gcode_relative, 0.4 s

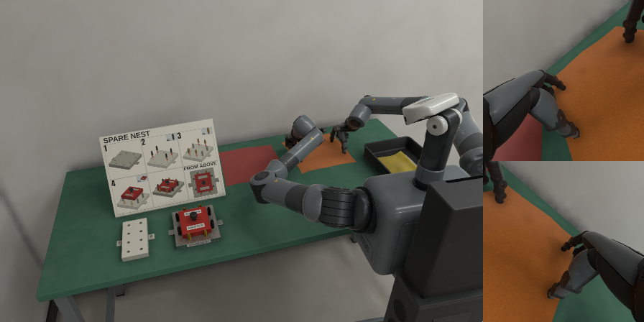R 718 -50 836, 1 0 -100, 100 8 0, 58, tips 17 -4 124, 28 97 125, 6 44 75, -13 40 66. L 703 151 836, -1 0 -100, -100 -10 1, 58, tips 16 4 124, 28 -96 125, 6 -44 75, -13 -40 67. Base. Camera -635 560 1778, 81 -10 -58, -16 -99 -6

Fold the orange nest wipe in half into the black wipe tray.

T1 G91 G1 X0.0 Y0.2 Z-0.6 A0.0 B0.0 C0.0 S42.3
T1 M100 (thumb) 0.0 12.4 0.0
T1 M100 (index) -0.7 -10.4 0.0
T2 G91 G1 X0.0 Y0.0 Z-0.7 A0.0 B0.0 C0.0 S42.4
T2 M100 (thumb) -0.1 -11.4 0.0
T2 M100 (index) -0.8 11.3 -0.1
